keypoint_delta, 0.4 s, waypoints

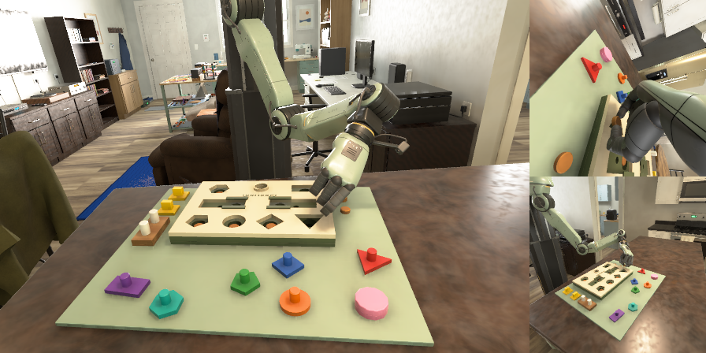R 110 364 616, -45 88 13, -37 -5 -93, 8, tips 23 36 128, 24 74 131, 8 53 83, -13 49 73. Base. Camera 426, -3 41 91, 100 7 0

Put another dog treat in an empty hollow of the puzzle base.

R460515497494501487501501494t499502499i501498499m500500500r500499501 B500500500
